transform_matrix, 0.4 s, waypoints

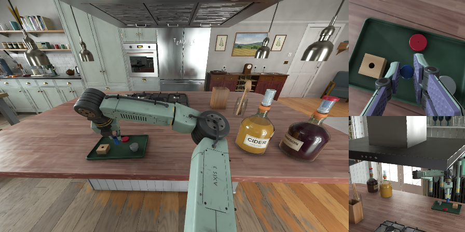R 554 455 101, 40 32 -86, 63 -78 0, 19. Base. Head 21 28. Camera 241 33 442, 82 32 -47, 36 -93 0
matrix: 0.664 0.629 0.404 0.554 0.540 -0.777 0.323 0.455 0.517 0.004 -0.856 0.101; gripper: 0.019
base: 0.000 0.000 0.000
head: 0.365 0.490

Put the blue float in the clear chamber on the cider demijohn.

matrix: 0.748 0.479 0.459 0.605 0.407 -0.878 0.253 0.329 0.524 -0.003 -0.852 0.156; gripper: 0.013
head: 0.363 0.490
